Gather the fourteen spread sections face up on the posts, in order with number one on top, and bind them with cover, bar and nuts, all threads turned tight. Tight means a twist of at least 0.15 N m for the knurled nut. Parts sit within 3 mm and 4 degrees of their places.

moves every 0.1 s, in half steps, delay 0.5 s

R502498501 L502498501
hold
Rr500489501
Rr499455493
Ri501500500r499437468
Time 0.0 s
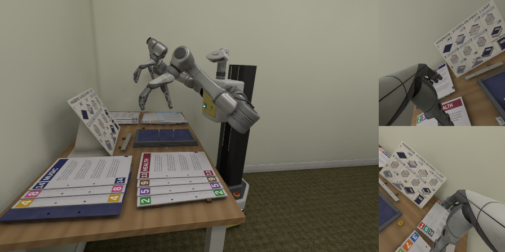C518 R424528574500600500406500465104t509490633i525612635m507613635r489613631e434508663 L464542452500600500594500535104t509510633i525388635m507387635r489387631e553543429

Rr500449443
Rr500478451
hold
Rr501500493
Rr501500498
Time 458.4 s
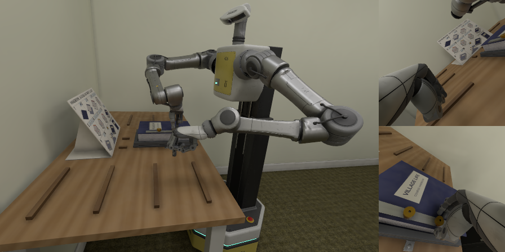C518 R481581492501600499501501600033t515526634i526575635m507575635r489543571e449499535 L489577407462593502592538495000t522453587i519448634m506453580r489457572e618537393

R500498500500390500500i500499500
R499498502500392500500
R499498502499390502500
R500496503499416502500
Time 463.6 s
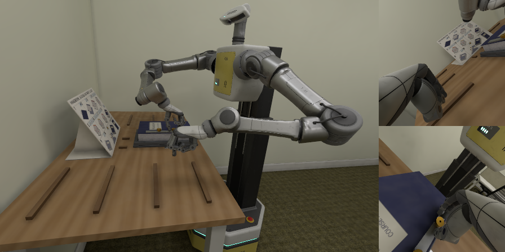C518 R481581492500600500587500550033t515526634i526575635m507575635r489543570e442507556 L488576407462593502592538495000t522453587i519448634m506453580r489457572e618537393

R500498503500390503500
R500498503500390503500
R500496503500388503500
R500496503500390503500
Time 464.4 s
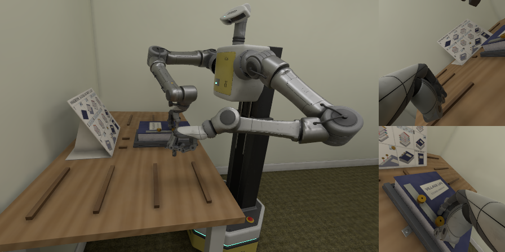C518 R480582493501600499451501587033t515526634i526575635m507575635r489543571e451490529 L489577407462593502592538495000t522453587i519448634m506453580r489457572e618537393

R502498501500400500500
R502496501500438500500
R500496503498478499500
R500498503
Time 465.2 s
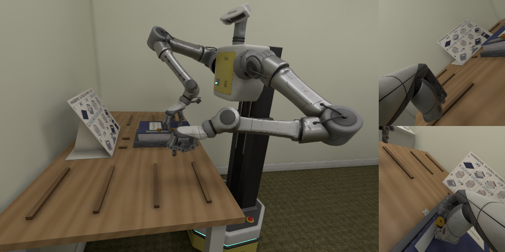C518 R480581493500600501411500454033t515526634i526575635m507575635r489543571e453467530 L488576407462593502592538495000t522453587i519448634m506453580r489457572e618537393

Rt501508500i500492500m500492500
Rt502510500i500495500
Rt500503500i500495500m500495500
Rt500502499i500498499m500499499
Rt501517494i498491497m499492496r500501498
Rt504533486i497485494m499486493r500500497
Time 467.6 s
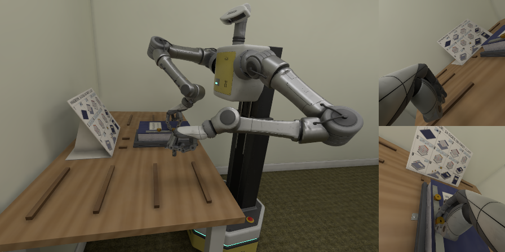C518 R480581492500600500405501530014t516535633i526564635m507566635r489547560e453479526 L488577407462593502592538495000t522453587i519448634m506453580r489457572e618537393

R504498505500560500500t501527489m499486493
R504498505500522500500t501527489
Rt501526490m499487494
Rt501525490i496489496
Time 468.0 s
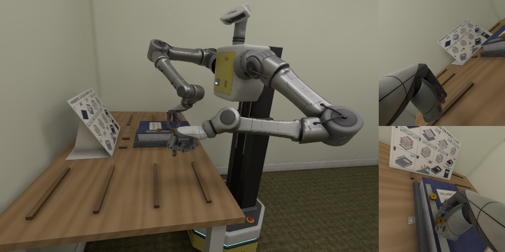C518 R480581492500600500419500558015t516535633i526565635m507566635r489547560e453484526 L489577407462593502592538495000t522453587i519448634m506453580r489457572e618537393

Rt501525491
Rt501525491
Rt501525490
Rt501525490
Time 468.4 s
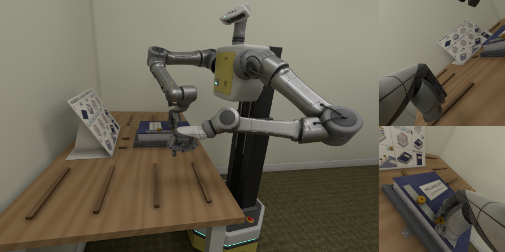C518 R480581492500600500454500589014t516535633i527564635m507566634r489547560e452491528 L488577407462593502592538495000t522453587i519448634m506453580r489457572e618537393

R505500504500506500500t501525491m500488495
R505500504498544499500t501525490
R505498504498582499500t501525490
R503500502498600499500t500525490
R503500502500596500500t500525490
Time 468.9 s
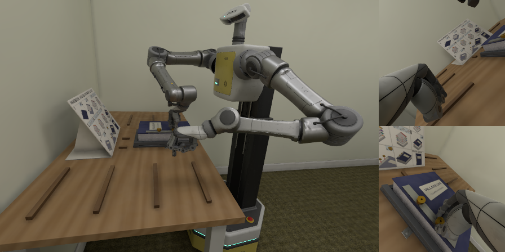C518 R480581492500600500454500589015t516535634i526565635m506566634r489547560e452491528 L488577407462593502592538495000t522453587i519448634m506453580r489457572e618537393

R505498504500562500500t500524490
R506500502498522499500t500524490
Rt500525491
R504498501t500526490
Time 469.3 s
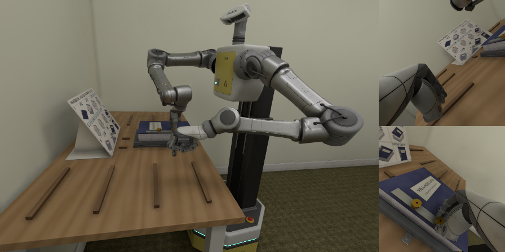C518 R480581492500600500475500597015t516535633i526565635m507566635r489547560e450495532 L489577407462593502592538495000t522453587i519448634m506453580r489457572e618537393

Rt501526490i497488495
Rt500526490
Rt500526490
Rt501527490m499487494
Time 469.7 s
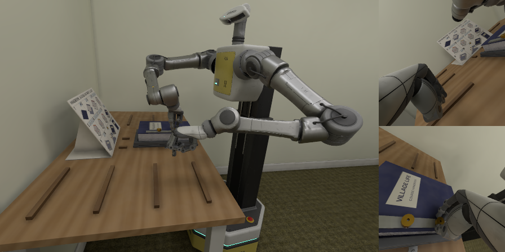C518 R480581493499600501530499595015t516534633i526565635m507566635r489547560e448501538 L488577407462593502592538495000t522453587i519448634m506453580r489457572e618537393

R504498501498508499500t501528489i497487495
R504498501498544499500t501528489
R504498501499582502500t501527489
R504500501499600502500t500527489
R504500501497598500500t500527489
R504498501497562498500t500527489
Rt500527489
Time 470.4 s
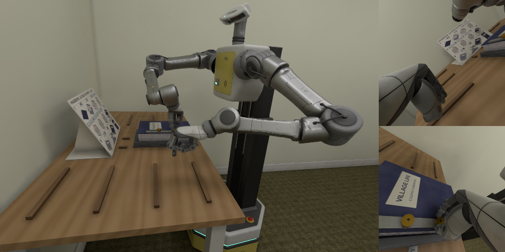C518 R480581492500600500532500595015t516535633i526565635m507566635r489547560e447501538 L488577407462593502592538495000t522453587i519448634m506453580r489457572e618537393

Rt500528489
Rt500527489
R506498499499500502500t500527489
Rt500527489
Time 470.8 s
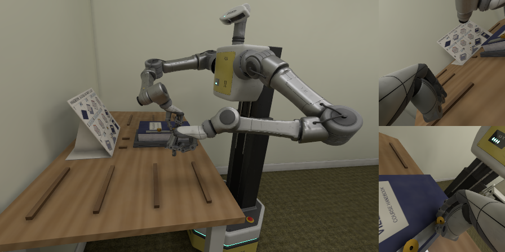C518 R480581493499600501584500555015t516534633i526565635m507566634r489547560e443507552 L488576407462593502592538495000t522453587i519448634m506453580r489457572e618537393

Rt500527489
Rt500527489
R504498498498508499500t500527489
R504498498497544500500t500527489
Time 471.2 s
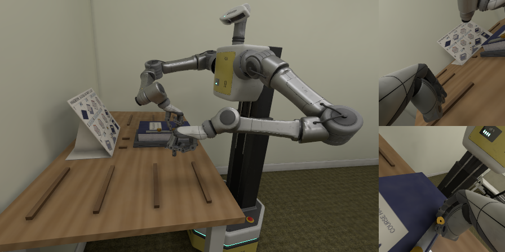C518 R480581493500600501588500547015t516534633i526565635m507566634r489547560e443508555 L488577407462593502592538495000t522453587i519448634m506453580r489457572e618537393

R504498498499582502500t500527489
R503498500497600500500t500527489e487504591
R502498501497598500500t500528489
R501498506498562499500t500528489i497485494m500492496
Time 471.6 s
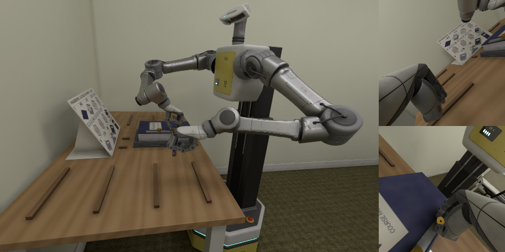C518 R480581493500600501589500546015t516534633i526565635m507566634r489547560e443508555 L488577407462593502592538495000t522453587i519448634m506453580r489457572e618537393

Rt500528489m500495498
R503498502497504500500t500528489m500493497
Rt500528489
Rt500528489
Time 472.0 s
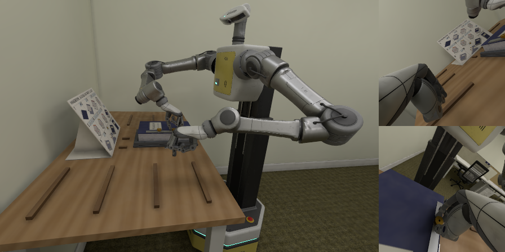C518 R480581491499600501599501488014t516534633i526566635m507561633r489547560e441509568 L489577407462593502592538495000t522453587i519448634m506453580r489457572e618537393

Rt500528489
Rt500528489
Rt500528489
Rt500522493i498489496m500495498
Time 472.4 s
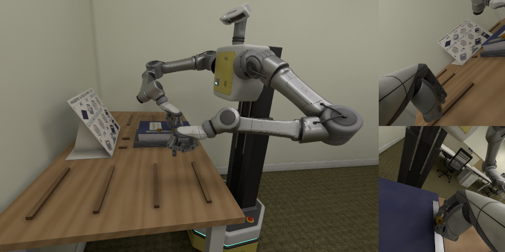C518 R480581492500600501595500470014t516534633i526566635m507562633r489547560e440509576 L488577407462593502592538495000t522453587i519448634m506453580r489457572e618537393

Rt500507498i499496499m500498499
Rt500499500i500501500m500501500
hold
Ri500501500m500501500
Rt500500499m500501500
Rt500498500i500503500m500503500
Rt499494500i499507500m500509501r500499503
Rm500511501r500497506
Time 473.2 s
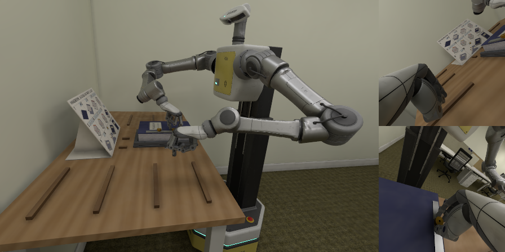C518 R480581492500600500595500470017t516532634i527567635m507563633r489547560e440509576 L488577407462593502592538495000t522453587i519448634m506453580r489457572e618537393

Rt500497500m500507501r500497507
R500500503500492500500r500498507
R500500503500456500500
R502500501500418500500r500500503
R503498500500400500500
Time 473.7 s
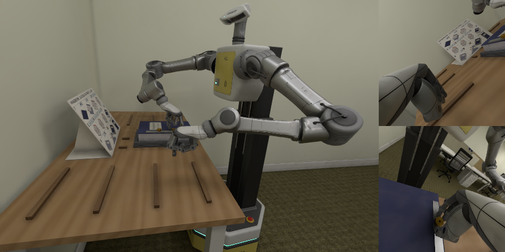C518 R480581492500600500595500470025t515529634i526571635m507568634r489547561e440509576 L488577407462593502592538495000t522453587i519448634m506453580r489457572e618537393

R503498500502396501500r500500501
R503498502500394503500
R502498504500396503500
R502498504502396501500
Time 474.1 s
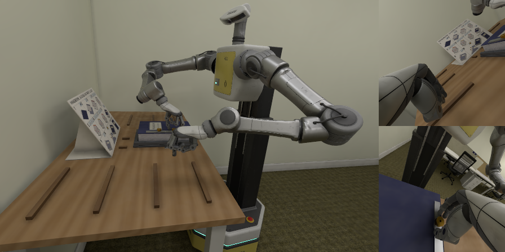C518 R480581492500600500599500484033t515526634i526575635m507575635r489543570e440509573 L489576407462593502592538495000t522453587i519448634m506453580r489457572e618537393

R502498501502396501500
R502498501500396503500
R500498503500394503500
R500496503500394503500
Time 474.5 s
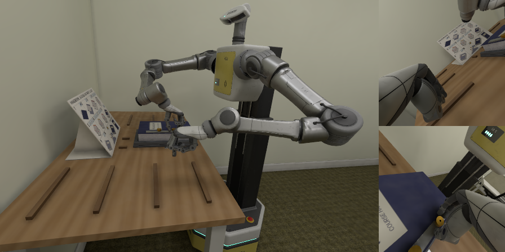C518 R481581492500600499582500557033t515526634i526575635m507575635r489543571e443506552 L488577407462593502592538495000t522453587i519448634m506453580r489457572e618537393

R500496503500396503500
R500498503500396503500
R502498501500396503500
R500498503500396503500
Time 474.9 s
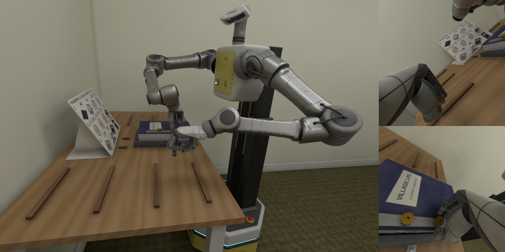C518 R481581492501600499528501596033t515526634i526575635m507575635r489543571e448499537 L488577407462593502592538495000t522453587i519448634m506453580r489457572e618537393

R500496503500396500500
R500496503500396500500
R500498503499398502500
R502498501500398500500
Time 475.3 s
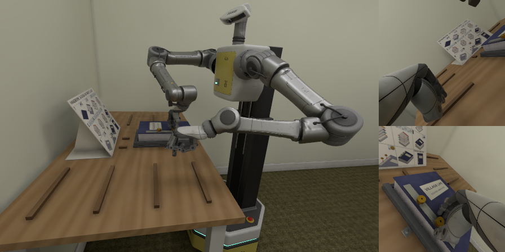C518 R480581493501600499443501582033t515526634i526575635m507575635r489543571e452489528 L489577407462593502592538495000t522453587i519448634m506453580r489457572e618537393

R502496501500404500500
R502496504498440499500
hold
hold
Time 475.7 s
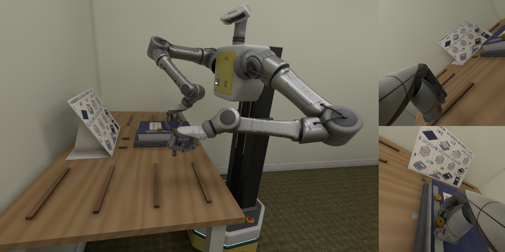C518 R480581493501600500402500517033t515526634i526575635m507575635r489543571e453478527 L489577407462593502592538495000t522453587i519448634m506453580r489457572e618537393

hold
Rt500502500i500497500m500498500
R500498503499500502500t501506500i500494500m500494500
Rt501509500i500491500m500491500
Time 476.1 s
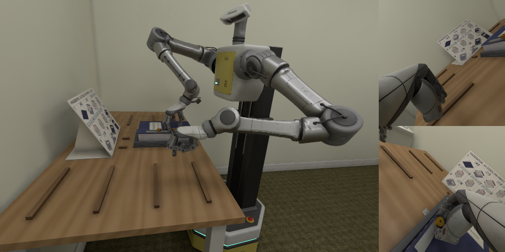C518 R480581493500600501411501454033t515526634i526575635m507575635r489543571e452468531 L488576407462593502592538495000t522453587i519448634m506453580r489457572e618537393

Rt501509500i500496500m500496500
Rt500502500i500495500m500496500
Rt500505498i499496499m500498499
Rt502521493i498488496m499490496r500500498
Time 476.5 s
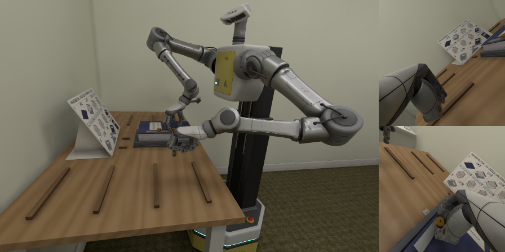C518 R480581493501600500411501454032t515526634i526574635m507575635r489543571e452467532 L489577407462593502592538495000t522453587i519448634m506453580r489457572e618537393

Rt504536484i497482492m499484492r500500497
R500498503500524500500t505539482i497480492m499484492r500500497e504506488
R500498503500566500500t505539481i496480492m499484492r500500497
R500498503500594500500t504539481i495480492r500500497
R502498501500604500500t504537483i495480492m500486494r500500497
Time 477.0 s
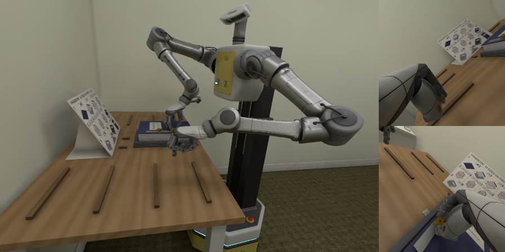C518 R480581493500600500411500454019t516532634i526567636m507567635r489543571e452467532 L489577407462593502592538495000t522453587i519448634m506453580r489457572e618537393

R501498498500582500500t503533486i496480492m501494498r500501497
R501500496500540500500t502529488i496482493m501501501r500501497
Rt502523491i495484494m501507504r500501497
Rt501517494i497486495m500503501
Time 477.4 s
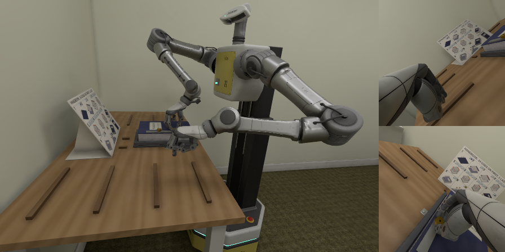C518 R480581493500600500403500474014t516535633i527565635m506563633r489543567e453471529 L489576407462593502592538495000t522453587i519448634m506453580r489457572e618537393

Rt500513495i498488496r500501498
Rt500512496i498489496m500498498
Rt500513496i498488496m500499499r499502499
Rt501519494i497486496m500497499
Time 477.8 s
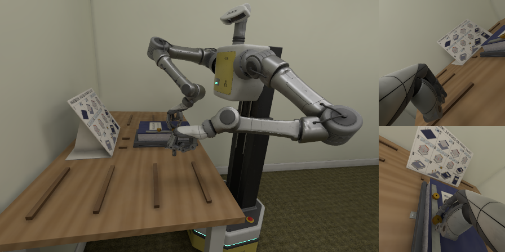C518 R481581494501600500404501528008t516536633i527568636m506553630r489544564e453480527 L488576407462593502592538495000t522453587i519448634m506453580r489457572e617537393

R499498494t502525491i497484495m500495498
Rt501513496i499492497m500497498
Rt500499500i501500500m500501500r501499500
hold
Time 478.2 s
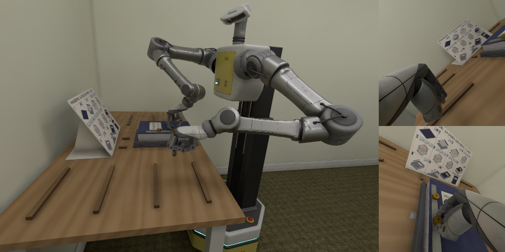C518 R481581494500600500404500529012t516534633i526568636m506558631r489545561e453480527 L488576407462593502592538495000t522453587i519448634m506453580r489457572e617537393

Rt500499500i500501500m500502500
hold
Rt500499500i499501500m500502500
Rt499496500i500505500m500506501r500500501
Rt499493500i500507500m501515503r500498505
Rt499495500i500505499m502518503r500497507
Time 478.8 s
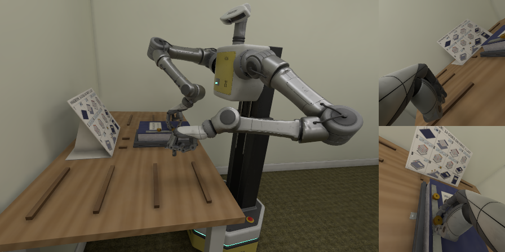C518 R481581494500600500404500530015t516532634i526569636m506558631r489546560e453480527 L489576407462593502592538495000t522453587i519448634m506453580r489457572e618537393

Rt500498500m501511502r500498507
Ri500499500m500503501r500500505
Rm500499501r500500504
R500498503500480500500
R499498502500442500500
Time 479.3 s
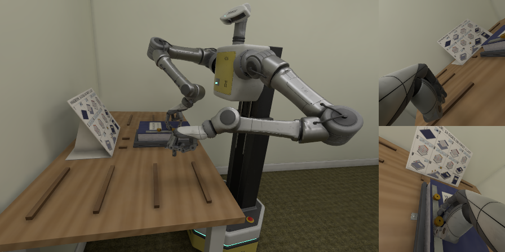C518 R480581493500600500405500530030t515527634i526575636m506570633r489544564e453480527 L488577407462593502592538495000t522453587i519448634m506453580r489457572e618537393

R500498500500438500500
R501498498500468500500
hold
hold
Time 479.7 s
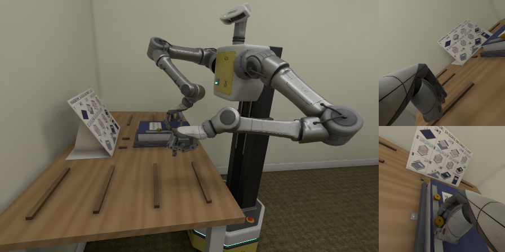C518 R480581493501600500404501528034t515526634i526575636m507576635r489543571e453480527 L489576407462593502592538495000t522453587i519448634m506453580r489457572e618537393

R502498501499500502500i500498500m500498500
Rt501504501i500494500m500495500
Rt501507501m500492500
Rt502510500i500494500m500495500
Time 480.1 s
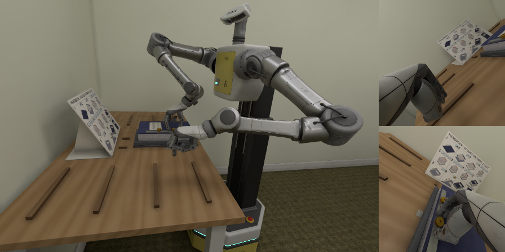C518 R480581492501600500400501496033t515526634i526575636m507576635r490543571e453475528 L489576407462593502592538495000t522453587i519448634m506453580r489457572e618537393

Rt501505500i500494500m500495500
Rt500504498i499498499m500498499
Rt502517495i498494498m499493497r500501498
Rt503529489i498488495m499488494r500500497
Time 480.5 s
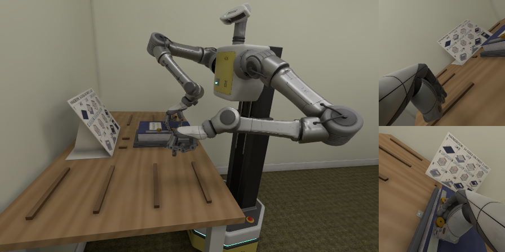C518 R480581492500600500400500495028t515528634i526571636m507572635r490543571e453475528 L488577407462593502592538495000t522453587i519448634m506453580r489457572e618537393

R500498503500506500500t505539482i497483493m499483492r500500497
R500498503500544500500t505539482i497482493m499483492r500500497
R500498503500584500500t504538482i497482493m499482492r500500497
R499498504500600500500t504536483m500481491r500500497
R501498506500596500500t503534484i498486494m500482491r500500497
